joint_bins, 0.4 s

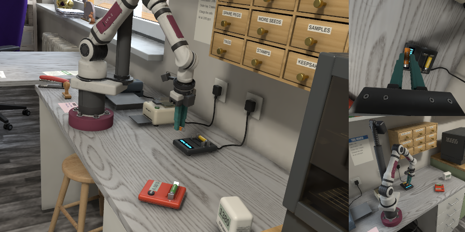R joints -70 35 104 1 58 -14, 78 367 93, -24 -4 -97, -82 54 18, 13. Camera 1168 592 517, -92 -21 -33, -26 96 11

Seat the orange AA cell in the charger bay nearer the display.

121 155 93 153 145 142 0
